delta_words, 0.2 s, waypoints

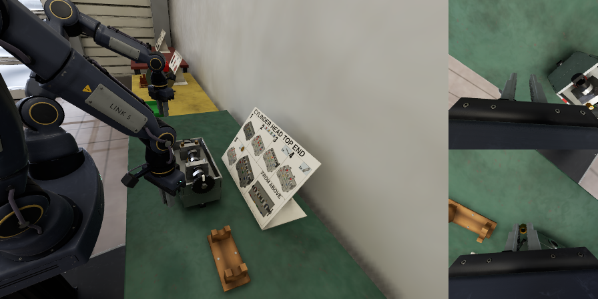R -138 469 395, 1 100 0, -84 0 55, 12. L -260 422 870, 0 100 0, 84 0 -54, 23. Base. Camera 629, 3 58 82, 100 -5 0

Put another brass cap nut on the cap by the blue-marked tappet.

R right 6 up 22 away 34 ccw 9 close 12 L right 0 B500500500
